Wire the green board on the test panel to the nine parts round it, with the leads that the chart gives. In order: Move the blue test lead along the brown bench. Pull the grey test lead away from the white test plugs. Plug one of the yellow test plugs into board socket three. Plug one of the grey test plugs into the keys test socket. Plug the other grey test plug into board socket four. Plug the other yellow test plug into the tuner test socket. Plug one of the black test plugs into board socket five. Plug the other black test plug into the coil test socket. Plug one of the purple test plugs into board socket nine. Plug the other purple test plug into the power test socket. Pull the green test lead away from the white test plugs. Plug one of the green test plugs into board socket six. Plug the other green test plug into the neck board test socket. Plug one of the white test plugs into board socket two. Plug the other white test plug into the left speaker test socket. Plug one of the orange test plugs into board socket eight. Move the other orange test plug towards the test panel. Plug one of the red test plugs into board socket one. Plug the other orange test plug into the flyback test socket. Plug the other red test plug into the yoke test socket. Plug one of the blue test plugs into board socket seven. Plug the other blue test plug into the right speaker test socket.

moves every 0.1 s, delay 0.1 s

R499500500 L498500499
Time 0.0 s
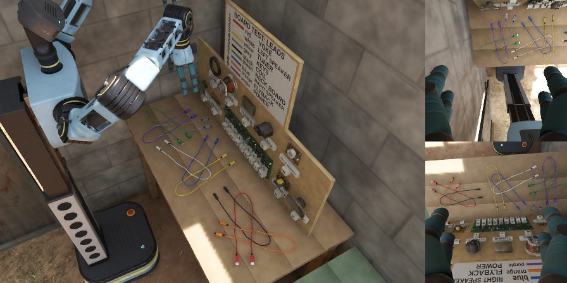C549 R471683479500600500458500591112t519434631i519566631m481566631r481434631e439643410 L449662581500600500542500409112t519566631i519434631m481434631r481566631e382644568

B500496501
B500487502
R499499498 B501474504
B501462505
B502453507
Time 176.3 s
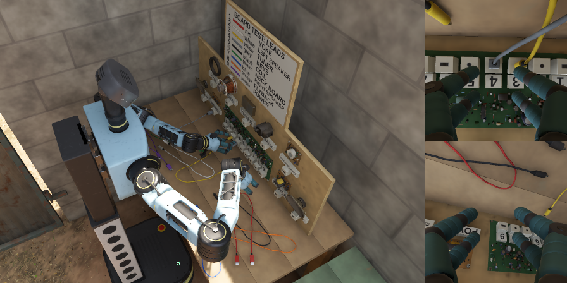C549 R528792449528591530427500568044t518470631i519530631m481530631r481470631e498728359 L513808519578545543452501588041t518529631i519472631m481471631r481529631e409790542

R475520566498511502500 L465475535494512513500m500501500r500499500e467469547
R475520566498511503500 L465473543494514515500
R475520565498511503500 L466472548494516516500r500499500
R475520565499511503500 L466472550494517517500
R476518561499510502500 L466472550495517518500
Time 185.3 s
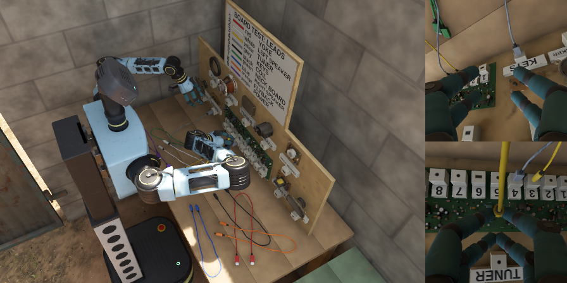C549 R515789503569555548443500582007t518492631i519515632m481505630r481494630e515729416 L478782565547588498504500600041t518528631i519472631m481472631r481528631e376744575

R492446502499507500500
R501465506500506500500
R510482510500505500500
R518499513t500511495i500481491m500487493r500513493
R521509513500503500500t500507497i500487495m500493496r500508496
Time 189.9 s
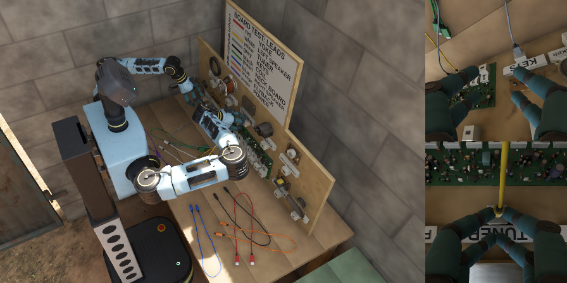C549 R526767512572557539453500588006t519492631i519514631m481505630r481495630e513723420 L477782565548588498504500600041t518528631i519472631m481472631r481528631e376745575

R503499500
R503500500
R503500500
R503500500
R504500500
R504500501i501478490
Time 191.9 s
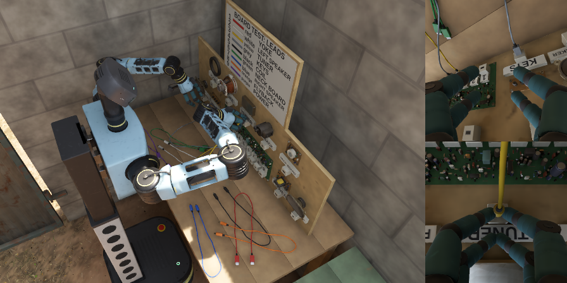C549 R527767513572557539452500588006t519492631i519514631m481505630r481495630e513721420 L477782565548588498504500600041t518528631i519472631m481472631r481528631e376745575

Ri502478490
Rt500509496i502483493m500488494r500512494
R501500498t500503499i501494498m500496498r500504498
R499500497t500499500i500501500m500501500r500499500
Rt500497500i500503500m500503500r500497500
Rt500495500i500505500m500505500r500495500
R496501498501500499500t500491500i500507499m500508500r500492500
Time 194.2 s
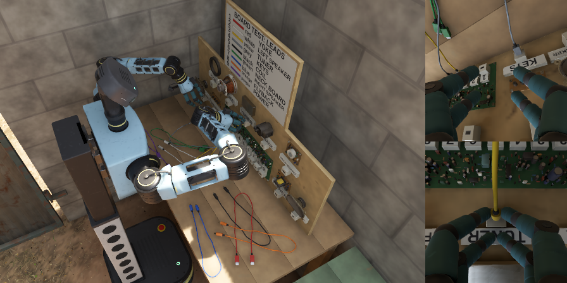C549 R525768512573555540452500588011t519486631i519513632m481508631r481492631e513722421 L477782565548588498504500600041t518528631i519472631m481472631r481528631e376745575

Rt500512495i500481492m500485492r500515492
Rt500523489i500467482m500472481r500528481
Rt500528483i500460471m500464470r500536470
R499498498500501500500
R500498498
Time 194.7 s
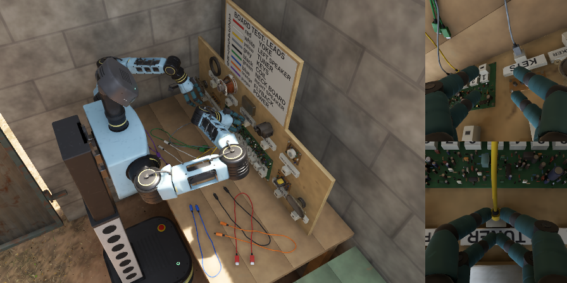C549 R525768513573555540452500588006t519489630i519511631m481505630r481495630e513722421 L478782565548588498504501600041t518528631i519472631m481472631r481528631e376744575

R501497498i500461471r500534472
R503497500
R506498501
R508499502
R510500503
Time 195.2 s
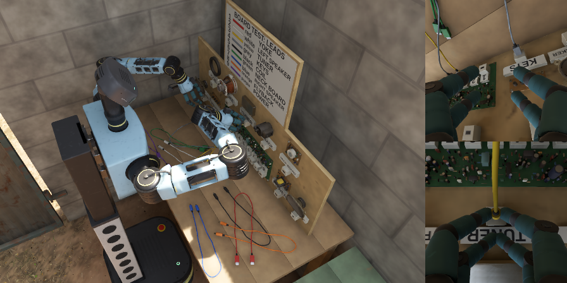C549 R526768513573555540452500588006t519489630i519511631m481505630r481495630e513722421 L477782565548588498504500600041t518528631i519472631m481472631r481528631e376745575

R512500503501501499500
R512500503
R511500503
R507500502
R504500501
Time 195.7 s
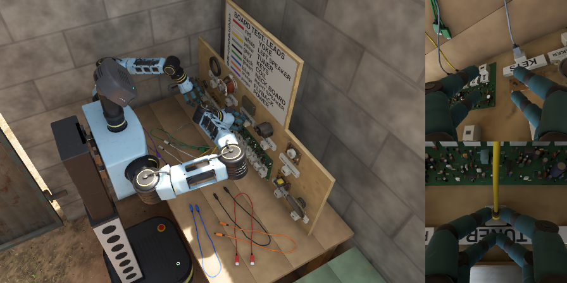C549 R527768513573555540453500588006t519489630i519511631m481505630r481495630e513723421 L477782565548588498504500600041t518528631i519472631m481472631r481528631e376745575

R501500499
R498500497
R497500496
R497500496
hold
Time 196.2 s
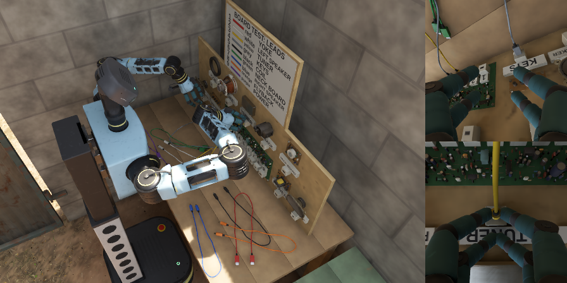C549 R527768513574555540453500588006t519489630i519511631m481505630r481495630e513723421 L478782565547588497504501600041t518528631i519472631m481472631r481528631e377745575

R497499497
hold
hold
R499499498
hold
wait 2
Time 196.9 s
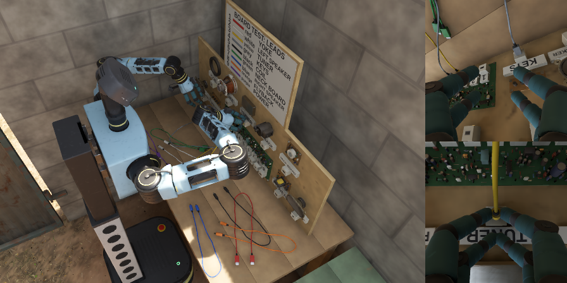C549 R527768513574554540453500588006t518489630i519511631m481505630r481495630e513723421 L478782565548588498504501600041t518528631i519472631m481472631r481528631e376744575

R498499497t500523487i500465476m500469477r500530477 L497496500500498499500t501503500i500496501m500496500r500504500
R497499497t500510495i500484492m500486492r500514492 L493491503500497498500t501513500i500487501m500487500r500513500
Rt500499500i500501500m500501500r500499500 L487483508500494495500
R496499496t500497500i500503500m500504500r500496500 L481475512501492492500i500491500m500491500
R493497495t500496500i500504500m500506500r500494500 L474466517501488490500
R490495493t500485500i500513499m500519500r500482500 L469460521501486488500
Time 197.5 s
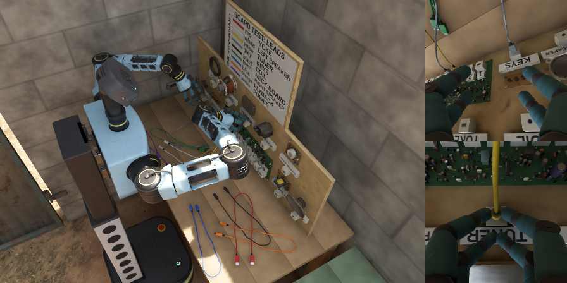C549 R526768513574554540453500588011t518487630i519514631m481507630r481493630e513723421 L475778567551586500499500600064t519540631i519461632m481461631r481540631e370737574

R484491490t500482501i500518500m500522501r500478501 L466456525502484486500
R478487487500499501500t500487501i500513500 L466455526502484486500
R474485484499496501500 L468457524503485487500
R474484483498492503500 L472463520502487488500
R479486484497487504500r500499500 L478472515502490491500
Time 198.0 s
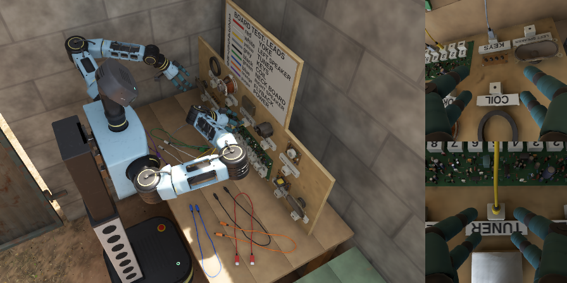C549 R520765509573555541452499588044t518470631i519529631m481529631r481471631e513721420 L463762577564576514479500598066t519541631i519459631m481459631r481541631e352709561

R484489487496482506500 L485480510502492494500
R489492489495479507500 L491488505
R492493490494477507500e501493462
R493494490493476507500e500495462
R493493491493475506500
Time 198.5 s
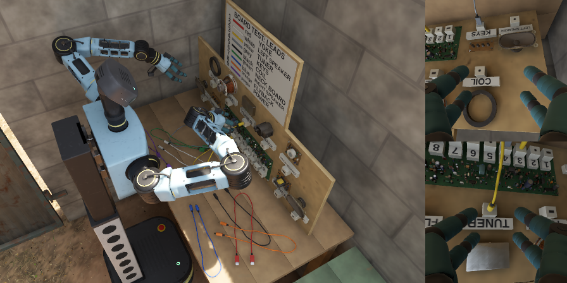C549 R513761505559562552433500575044t518470631i519530631m481530631r481470631e514719408 L457754582568570522469500595066t519541631i519459631m481459631r481541631e346705552

R493493491493475506500
R493494491492475506500
R494494491492475505500
R493494492492475505500
R493494492491475504500
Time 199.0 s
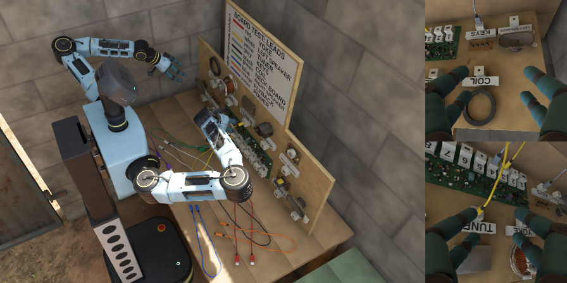C549 R510759502534572560413501549044t518470631i519530631m481530631r481470631e514718396 L457754582568570523469500595066t519541631i519459631m481459631r481541631e346705552

R492494492491475504500
R492494492491475503500
R491494492491475502500
R491494492491475501500
R491495491490475501500
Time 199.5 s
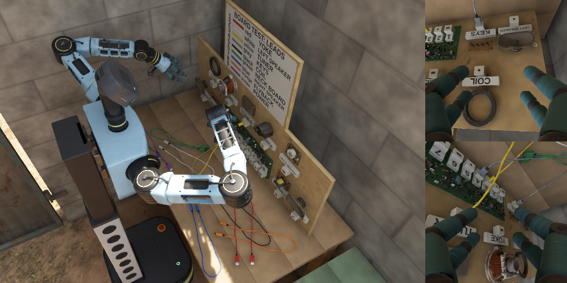C549 R506757499510580558401500517044t518470631i519530631m481530631r481470631e513718392 L457754582568570523469500595066t519541631i519459631m481459631r481541631e346705552

R490495491490475500500e501498508
R490495491490475499500e501496510
R490495492490475498500e501495512
R489495491490475498500
R489495491490475498500
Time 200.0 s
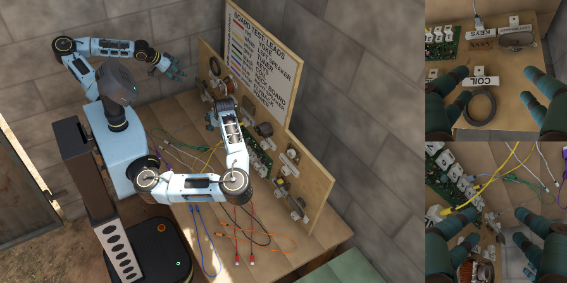C549 R503756496494587549401501487044t518470631i519530631m481530631r481470631e513718394 L457754582568570523469500595066t519541631i519459631m481459631r481541631e346705552

R489495490491476497500
R490495491492477497500
R491496491493480497500
R493497493494484497500
R494498494496489498500
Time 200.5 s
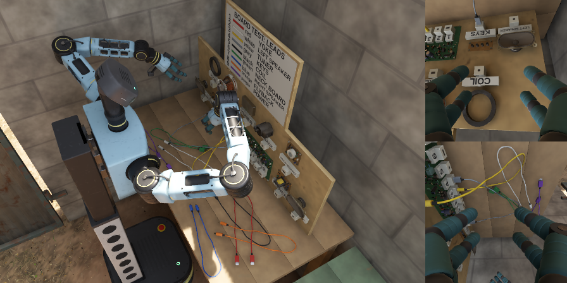C549 R499754493484593534410500456044t518470631i519530631m481530631r481470631e514717400 L457754582568570523469500595066t519541631i519459631m481459631r481541631e346705552

R497498496498493498500
hold
hold
hold
hold
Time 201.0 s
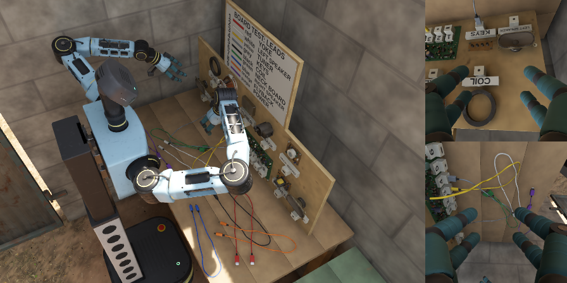C549 R497753491482595527417500444044t518470631i519530631m481530631r481470631e514716401 L457754582568570523469500595066t519541631i519459631m481459631r481541631e346705552

R499500499 B499497500
B495486500
B489472500
B484459500
B480450500
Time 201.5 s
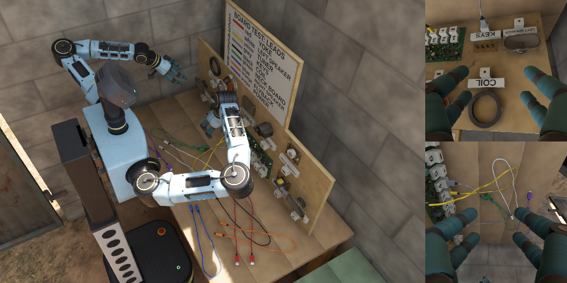C549 R498754485482595527417500444044t518470631i519530631m481530631r481470631e515716395 L458755575568570522469500595066t519541631i519459631m481459631r481541631e346704546

B478446500
B479446500
R499500503 B481452500
B485461500
L499501503 B490474499
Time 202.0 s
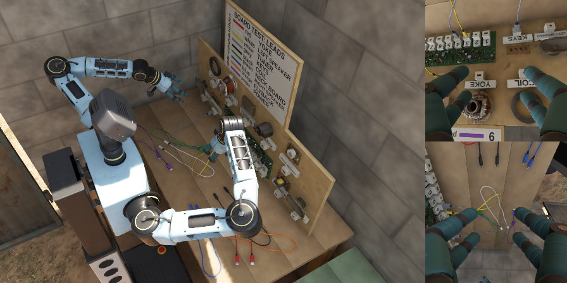C549 R501753454482594528417501444044t518470631i519530631m481530631r481470631e518716367 L461754544568570523469499595066t519541631i519459631m481459631r481541631e349705517

hold
hold
hold
hold
hold
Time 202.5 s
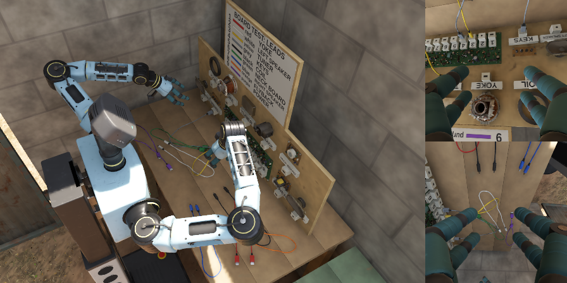C549 R502753451482595527417500444044t518470631i519530631m481530631r481470631e518716360 L462754541568570522469500595066t519541631i519459631m481459631r481541631e351705511

hold
hold
hold
hold
hold
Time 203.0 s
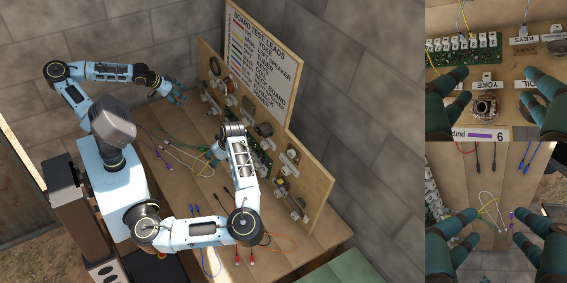C549 R502753450482595527417501444044t518470631i519530631m481530631r481470631e518716360 L462754540568570522469500595066t519541631i519459631m481459631r481541631e350705511

hold
hold
hold
hold
R499501499 L499501499
R499506499e500506500 L499505499e501506501
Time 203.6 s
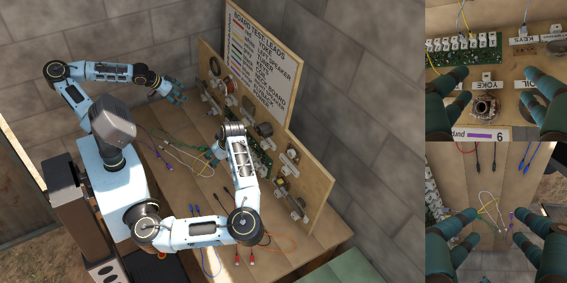C549 R502753450482595527417501444044t518470631i519530631m481530631r481470631e518716360 L462754540568570522469500595066t519541631i519459631m481459631r481541631e350705511

R499513498e500513500 L499512498e501514501
R500521498e500522500 L500520498e501522501
R500528499e500528500 L500528498e501527501
R500534499e501533500 L500535499e502529502
R500534499e501532500 L499534499e501529501
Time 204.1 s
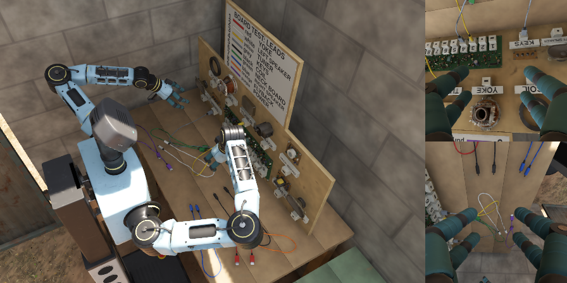C549 R502758450482595527417501444044t518470631i519530631m481530631r481470631e518722360 L462758540568570522469500595066t519541631i519459631m481459631r481541631e350710511

R499532499e501531500 L499531499e501529501
R499529498e500529500 L499529499e501529501
R499528498e500529500 L499528498e501529501
R500527498e500528500 L500526499e501529501
R500528499e500529501 L500527499e501529501
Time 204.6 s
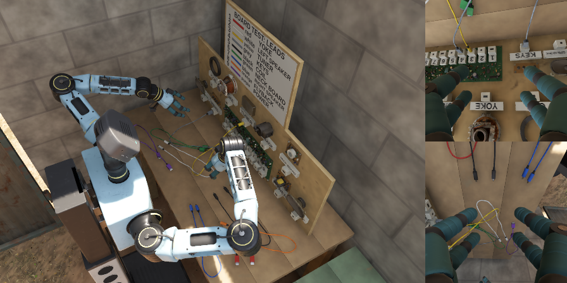C549 R502772450482595527417500444044t518470631i519530631m481530631r481470631e519734360 L462772540568570522469500595066t519541631i519459631m481459631r481541631e351721511

R500528499e500529501 L500527499e501530501
R499529499e500530501 L499529499e500530501
R499528499e500529500 L499528498e500529501
R499527499e500528500 L499527498e500528501
R500526499e500527500 L499525498e501527501
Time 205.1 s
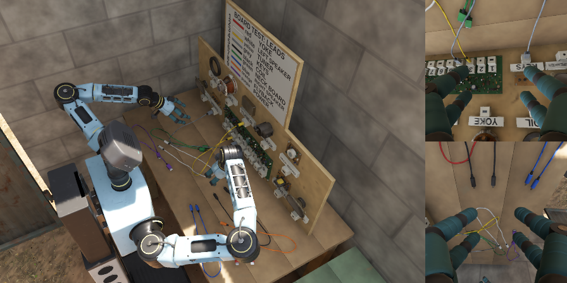C549 R502783450482595527417500444044t518470631i519530631m481530631r481470631e519745360 L462784540568570522469500595066t519541631i519459631m481459631r481541631e351732511

R500522499e500525501 L500522499e500527500
R500516499e499520501 L500516499e500524500
hold
hold
R499501498
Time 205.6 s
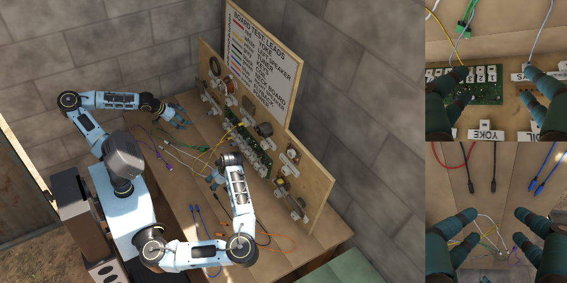C549 R502791450482595527417501444044t518470631i519530631m481530631r481470631e518754360 L462792540568570522469500595066t519541631i519459631m481459631r481541631e350742511

hold
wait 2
L496499497499500502500t500491500i500509500m500510500r500491500
L493498495499500504500t500496500i500506500m500506500r500494500
L487497492497500508500t500487498i500521497m500521497r500479497
L482496489496500512500t500495500i500505500m500505500r500495500
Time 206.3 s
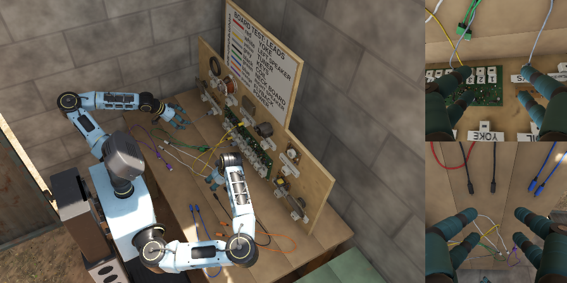C549 R502791450482595527417500444044t518470631i519530631m481530631r481470631e518754360 L461792540567571522469500595056t519536631i519464631m481465631r481536631e350742510

L475495485494500517500t500495500i500503500r500497500
L470494482493500521500
L467493480492500523500i500498500
L466493479492501524500
L468494481492501523500
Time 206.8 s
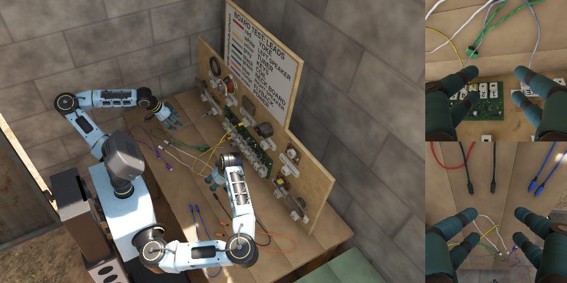C549 R502791450482595527417500444044t518470631i519530631m481530631r481470631e518754360 L451790535550585517468500595043t519530631i519471631m481470631r481529631e349741508

L472495483493501520500
L478496487495500516500e506490499
L484498490496500511500
L490499494498500507500
L495499496
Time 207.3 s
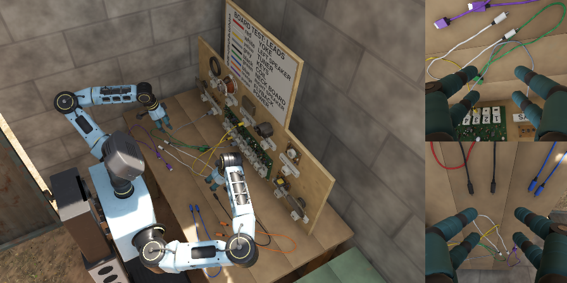C549 R502791450482595527417500444044t518470631i519530631m481530631r481470631e518754360 L441789529529595510469500595044t519530631i519470631m481470631r481530631e351738507

hold
hold
hold
hold
L501500496498501499500e500507506
L505500492496502498500e500517514
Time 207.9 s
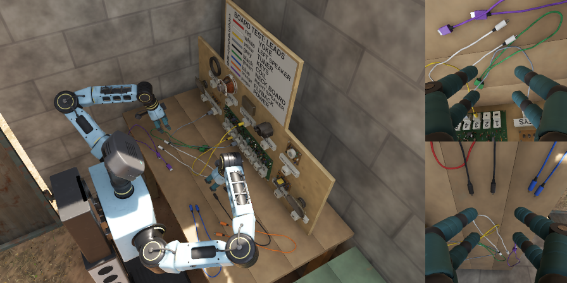C549 R502791450482595527417501444044t518470631i519530631m481530631r481470631e518754360 L440789528525597508469500595044t519530631i519470631m481470631r481530631e351737507

L510501485494504496500e502531524
L516500479493507495500e508543533
L522498472492511494500e517554541
L528494465493514494500e531558546
L532489460496517495500e546556548
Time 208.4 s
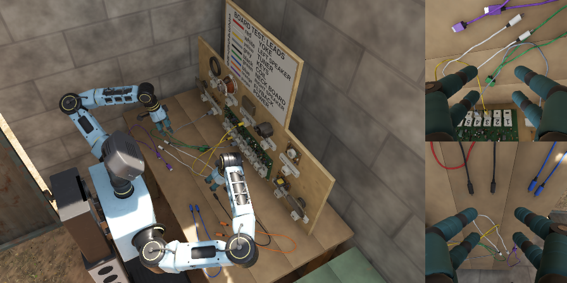C549 R502791450482595527417501444044t518470631i519530631m481530631r481470631e518754360 L444789523530596499475508597044t519530631i519470631m481470631r481530631e352749516

L534485456500519496500e560549546
L532481455504520497500e569538538
Re500500499 L529479456507519498500e571524531
L523479461509516498500
L517481468509513498500
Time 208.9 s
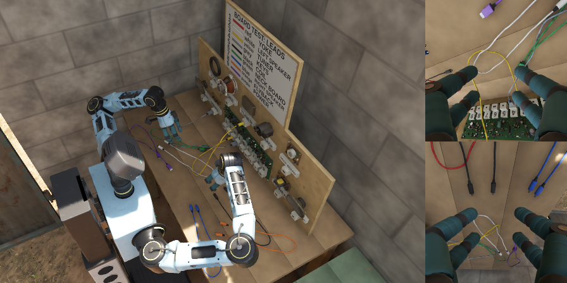C549 R502791450482595527417501444044t518470631i519530631m481530631r481470631e518754360 L456784507533594491500510600044t519530631i519470631m481470631r481530631e374767533

L511486477508509499500
L506491486505506499500
hold
hold
hold
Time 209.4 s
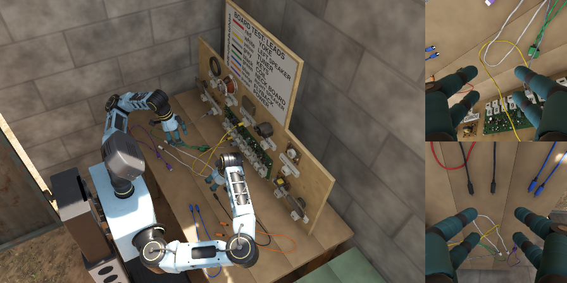C549 R502791450482595527417501444044t518470631i519530631m481530631r481470631e518754360 L461778498534594496512500599044t519530631i519470631m481470631r481530631e390768536

hold
R504504501 L501501503500499499500t500509500i500492500m500492500r500509500
R509509503 L502503510500497497500t500511500i500489500m500489500r500512500
R518519508 L505506521499494494500r500510500
R526528512 L508509533499491491500
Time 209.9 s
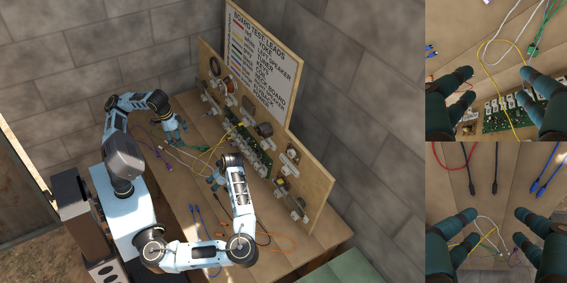C549 R503793451482594527417500444044t518470631i519530631m481530631r481470631e518754360 L462779500535594496511500599059t519538631i519463631m481463631r481537631e389768536

R532534515 L511512545500488488500
R534536516500500500500 L513515554500486485500
R529531513 L514516560501484483500
R522523509 L515517562502483482500
R513513505 L515517563503483482500
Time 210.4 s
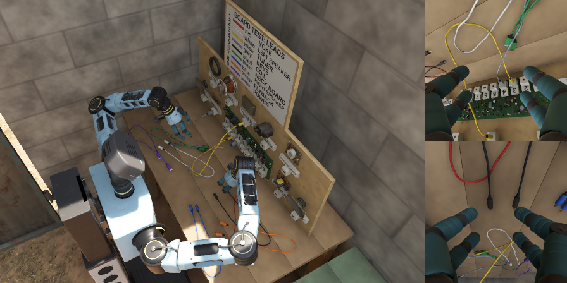C549 R515805456481595527417499444044t518470631i519530631m481530631r481470631e520761365 L467784519551586502494501600065t519540631i519459631m481459631r481540631e372767532

L514517562504483483500
L513516557504485484500
L511514549504486486500
R500500499 L508511537504489489500
L505508526503492492500
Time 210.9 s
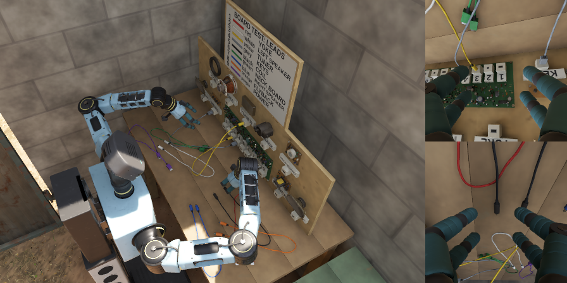C549 R518808457482595527417500444044t518470631i519530631m481530631r481470631e520763366 L473790540565575515476501597065t519540631i519459631m481459631r481540631e363764527

L503504515
hold
hold
hold
hold
hold
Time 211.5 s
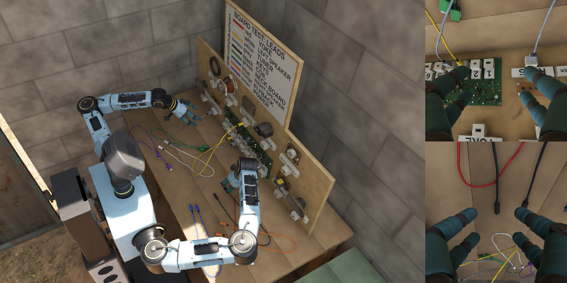C549 R518808457482595527417500444044t518470631i519530631m481530631r481470631e520763366 L475792547568570521470501595065t519540631i519459631m481459631r481540631e362763527

R499501500502500501500t500511500i500489500m500489500r500511500
R498502501504500503500t500507499i500489498m500489498r500511498
R497506502508500505500t500504500i500496500m500496500r500504500
R496509503512500508500t500504500i500496500m500496500r500504500e501513485
R495513505516500511500t500511497i500485495m500485495r500515495e501520481
R494515507519500513500t500504500i500497500m500497500r500503500
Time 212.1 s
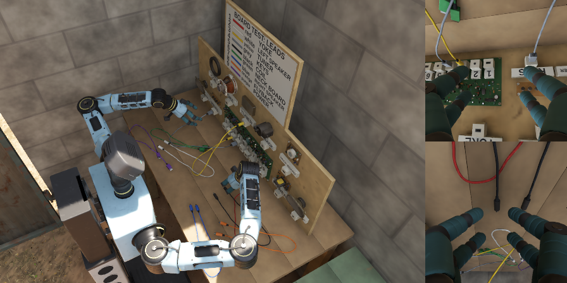C549 R517810459477591535417500444027t518478631i519521631m481521631r481479631e520765364 L475792547568570522469501595065t519540631i519459631m481459631r481540631e362763527

R494516508521501514500t500508497i500487496m500487496r500513496
R494517508522501514500t500497502i500505503m500505503r500495503
R493518507522501515500i500505502m500505502r500495502
R493519507522500514500
R494519507520501513500
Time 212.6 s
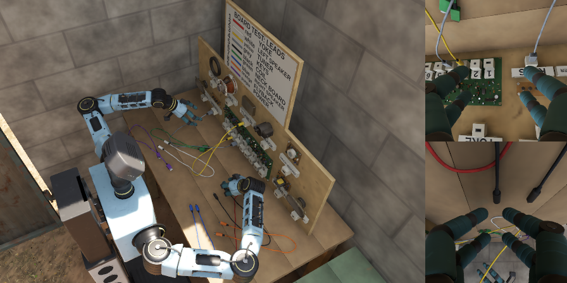C549 R514816463461572558417500444019t518482631i519517630m481517631r481484630e520777357 L475792547568570522469501595065t519540631i519459631m481459631r481540631e362764527

R495520506517501511500
R496518505512501508500
R497516503509500505500
R497512502505500503500
R498509501
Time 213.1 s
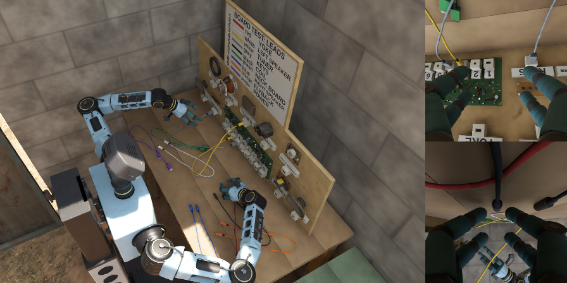C549 R512823466454554570417500445022t518481631i519519631m481519631r481481631e517789353 L475792547568570522469500595065t519540631i519459631m481459631r481540631e362764527

hold
hold
hold
hold
R499501499t500506500i500496500m500495500r500504500
R499502500
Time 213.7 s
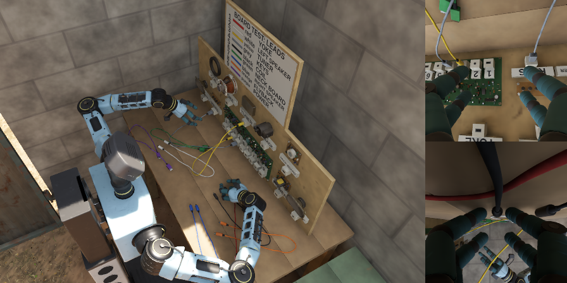C549 R512824466453553571417500445022t518481631i519519631m481519631r481481631e517791353 L475792547568570522469500595065t519540631i519459631m481459631r481540631e362764527

Rt500506500i500496500r500504500
Rt500506500i500495500m500495500r500504500
Rt500506500m500495500r500504500 L500500499
Rt500506499i500495500m500495500r500504500
Rt500501499i500499500m500495500r500504500
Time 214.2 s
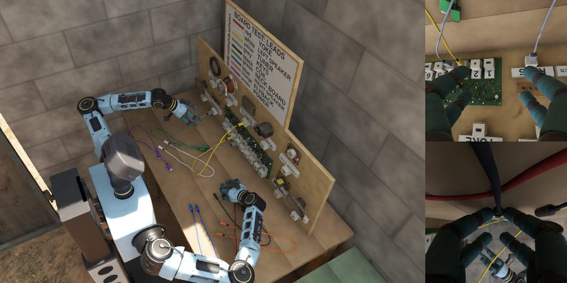C549 R512824466453553571417500445010t518490632i519516631m481512631r481487631e517791354 L475792547568570522469500595065t519540631i519459631m481459631r481540631e362764527

Rm500495500r500504500
R499503500m500495500r500504500
Rm500496500r500505500
hold
Rt500503499i500495498m500496498r500504498
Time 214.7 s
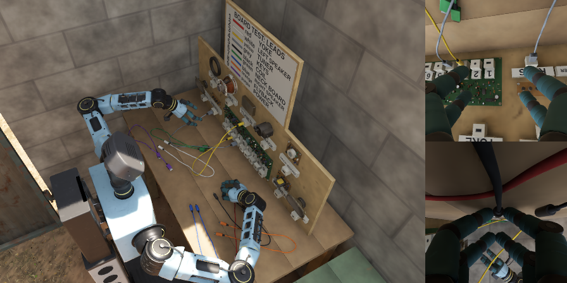C549 R512824466453553571417500445011t518490631i519516631m481506631r481492631e517791354 L475792547568570522469500595065t519540631i519459631m481459631r481540631e362764527

Rt500506498i500491497m500492496r500507496
R500502500
R500500500i500491497m500492496e500497500
R500498500r500507497e501494500
R500496500e501495500
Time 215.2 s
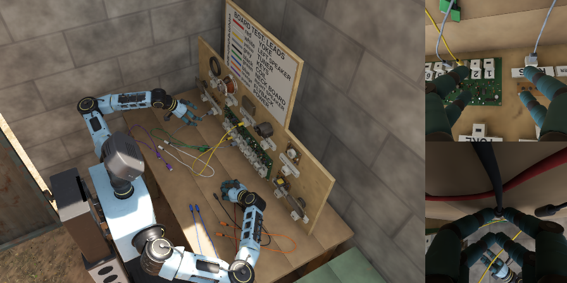C549 R511824466453553570417500445009t518491631i519516631m481505631r481493630e517791354 L475792547568570522469500595065t519540631i519459631m481459631r481540631e362764527

R500494499
R499490499t500503499i500493498m500495498r500504498
R499487499i500494499m500496499
R499485499
R500484499m500496498
